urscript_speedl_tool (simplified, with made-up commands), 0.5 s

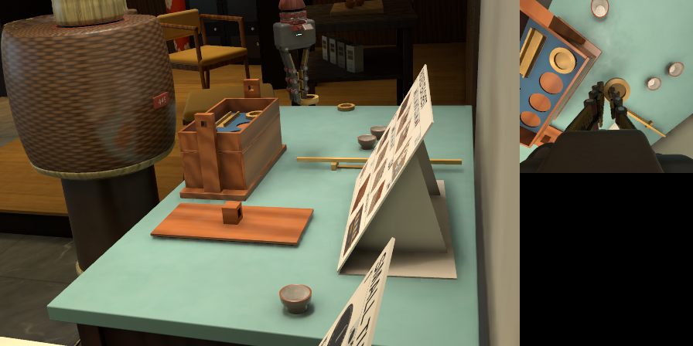R 67 363 1490, 1 100 1, 93 -1 38, 9. Base. Camera 1313, -3 35 93, 100 9 0

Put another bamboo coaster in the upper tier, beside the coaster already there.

speedl(in_tool([-0.022, -0.184, -0.058, -0.01, 0.01, -0.65]), a=5)
rq_move(243)
set_base([0.000, 0.000, 0.000])
